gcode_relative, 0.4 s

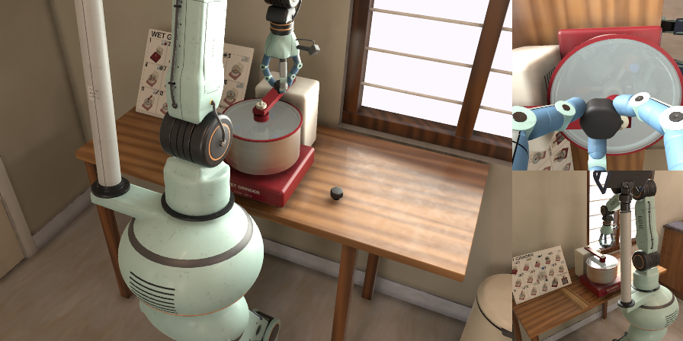R 359 -28 316, 1 -1 -100, -85 53 -1, 30, tips 0 -20 146, 21 12 146, -21 12 146. Base. Camera -790 -527 979, 71 36 -61, 44 -90 -2

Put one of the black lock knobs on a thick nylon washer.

G91 G1 X-26.1 Y45.5 Z0.8 A0.0 B0.0 C17.0 S15.6
